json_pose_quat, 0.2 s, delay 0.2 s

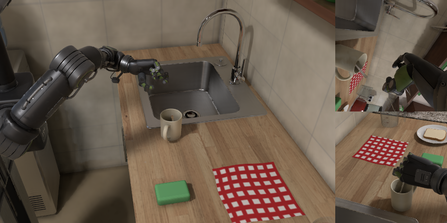R 514 73 204, 34 -86 -38, 94 30 15, 22, tips 19 25 97, 20 76 98, 6 50 70, -12 46 63, -26 44 58. Camera 356 -856 800, 16 78 -60, 98 -19 1
{"arm": {"position": [0.514, 0.073, 0.204], "rotation": [0.484, 0.522, 0.645, -0.277], "gripper": 0.022, "thumb": [0.019, 0.025, 0.097], "index": [0.020, 0.076, 0.098], "middle": [0.006, 0.050, 0.070], "ring": [-0.012, 0.046, 0.063], "little": [-0.026, 0.044, 0.058]}}

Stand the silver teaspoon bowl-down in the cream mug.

{"done": true}
